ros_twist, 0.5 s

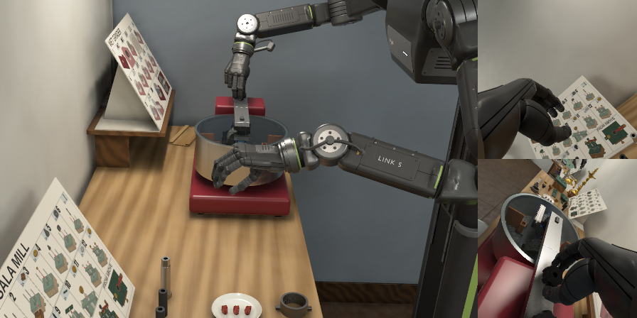R 455 -405 249, 0 0 -100, 30 96 0, 29, tips 13 20 105, 20 64 105, 5 60 106, -8 34 56, -18 33 50. L 502 309 303, 57 0 -82, -82 0 -57, 22, tips 12 -22 104, 18 -57 106, 3 -57 106, -11 -58 102, -23 -59 92. Base. Camera 527 1307 795, -4 -91 -40, -100 3 5

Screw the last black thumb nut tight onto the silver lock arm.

right_twist: {linear: {x: -0.002, y: -0.001, z: -0.001}, angular: {x: 0.01, y: 0.00, z: -1.11}}
right_gripper: {position: 0.009}
right_thumb: {thumb_x: 0.005, thumb_y: 0.039, thumb_z: -0.013}
right_index: {index_x: -0.002, index_y: -0.027, index_z: -0.004}
right_middle: {middle_x: 0.000, middle_y: -0.022, middle_z: -0.008}
right_ring: {ring_x: 0.000, ring_y: 0.000, ring_z: -0.009}
right_little: {little_x: 0.001, little_y: 0.000, little_z: -0.008}
left_twist: {linear: {x: -0.001, y: 0.000, z: 0.000}, angular: {x: 0.00, y: 0.00, z: 0.00}}
left_gripper: {position: 0.022}
left_thumb: {thumb_x: 0.000, thumb_y: 0.000, thumb_z: 0.000}
left_index: {index_x: 0.000, index_y: 0.000, index_z: 0.000}
left_middle: {middle_x: 0.000, middle_y: 0.000, middle_z: 0.000}
left_ring: {ring_x: 0.000, ring_y: 0.000, ring_z: 0.000}
left_little: {little_x: 0.000, little_y: 0.000, little_z: 0.000}
cmd_vel: {linear: {x: 0.000, y: 0.000}, angular: {z: 0.000}}
